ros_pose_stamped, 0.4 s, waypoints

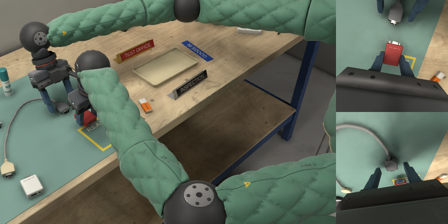R 961 -138 27, -26 27 -93, -71 -70 0, 62. L 875 -70 36, 19 -18 -97, -70 -71 0, 41. Camera 668 850 874, -2 -75 -66, -100 0 3
right_pose: {position: {x: 0.9609, y: -0.1382, z: 0.0271}, orientation: {x: -0.905, y: 0.380, z: 0.176, w: 0.074}}
right_gripper: {position: 0.0625}
left_pose: {position: {x: 0.8746, y: -0.0699, z: 0.0360}, orientation: {x: 0.916, y: -0.378, z: 0.122, w: 0.048}}
left_gripper: {position: 0.0408}

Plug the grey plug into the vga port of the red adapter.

right_pose: {position: {x: 0.9597, y: -0.1381, z: 0.0190}, orientation: {x: -0.903, y: 0.384, z: 0.176, w: 0.075}}
left_pose: {position: {x: 0.8853, y: -0.0720, z: 0.0358}, orientation: {x: 0.889, y: -0.440, z: 0.117, w: 0.056}}
left_gripper: {position: 0.0309}
